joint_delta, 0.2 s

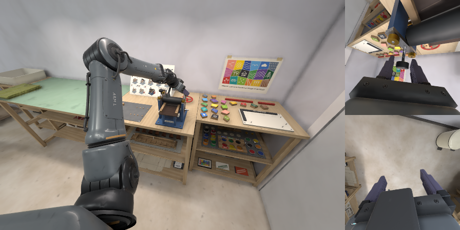R joints -18 139 35 110 -79 45 138, 420 -330 260, 0 0 -100, 0 -100 0, 94. L joints 9 136 -62 86 5 23 136, 350 836 233, 64 35 -69, -47 88 0, 44. Torso joints 557. Base. Head 83 36. Camera 171 87 602, 10 80 -59, 99 -12 0

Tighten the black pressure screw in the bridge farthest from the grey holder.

L433504544439450606519500 B500500500 E500500
